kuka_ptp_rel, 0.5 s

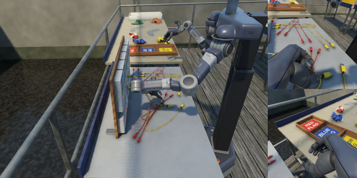R joints 89 38 -47 109 46 -79 42, 456 -464 248, 49 37 -79, 64 -77 4, 26, tips 15 26 124, 21 67 126, 4 67 125, -12 68 122, -28 70 109. L joints 48 61 -79 48 108 -108 -64, 405 261 94, -66 -12 -74, -15 99 -3, 17, tips 15 -24 124, 15 -69 125, 7 -43 74, -10 -41 66, -22 -39 59. Torso joints 614. Base. Camera 299 1327 809, 22 -82 -53, -97 -24 -3

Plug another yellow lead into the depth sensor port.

R: PTP_REL {A1 -0.06, A2 0.11, A3 0.03, A4 0.00, A5 0.02, A6 -0.06, A7 0.09}
R: GRIP(25.5)
L: PTP_REL {A1 1.33, A2 -3.55, A3 -2.24, A4 -0.24, A5 -2.26, A6 2.67, A7 -2.93}
L: GRIP(17.0)
